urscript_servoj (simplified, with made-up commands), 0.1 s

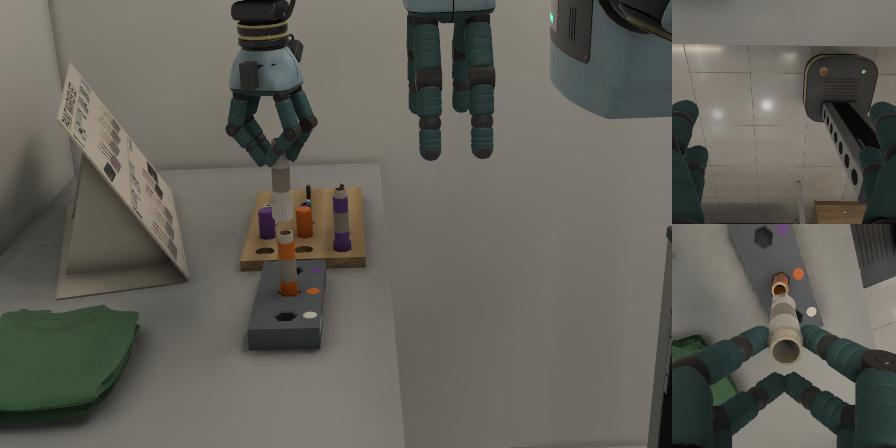R joints 91 19 -91 89 -89 89 92, 471 -22 237, -1 -1 -100, -93 37 0, 16, tips 18 -15 130, 19 17 131, -19 6 127, -19 -6 127. L joints 114 97 -83 132 -70 115 -51, 293 362 377, 0 0 -100, 0 -100 0, 112, tips 19 66 131, 19 -66 131, -19 -66 131, -19 66 131. Torso joints 792. Base. Camera 362 1048 560, 3 -93 -37, -100 -2 -4
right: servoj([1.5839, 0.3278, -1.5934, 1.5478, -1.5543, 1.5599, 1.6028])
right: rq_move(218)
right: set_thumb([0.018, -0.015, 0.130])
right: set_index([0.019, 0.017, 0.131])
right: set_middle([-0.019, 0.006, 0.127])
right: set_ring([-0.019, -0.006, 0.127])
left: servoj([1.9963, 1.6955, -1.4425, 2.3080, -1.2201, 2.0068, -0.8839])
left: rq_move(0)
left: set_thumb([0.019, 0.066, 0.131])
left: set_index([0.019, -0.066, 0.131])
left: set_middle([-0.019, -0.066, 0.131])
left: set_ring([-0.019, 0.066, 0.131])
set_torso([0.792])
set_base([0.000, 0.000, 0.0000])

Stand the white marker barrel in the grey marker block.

right: servoj([1.5223, 0.1548, -1.6310, 1.3894, -1.6077, 1.4932, 1.6294])
right: rq_move(251)
right: set_thumb([0.018, -0.001, 0.125])
right: set_index([0.019, -0.006, 0.120])
right: set_middle([-0.019, -0.004, 0.122])
right: set_ring([-0.019, 0.004, 0.122])
left: servoj([1.9962, 1.6949, -1.4426, 2.3088, -1.2185, 2.0056, -0.8819])
set_base([0.000, 0.000, -0.0006])
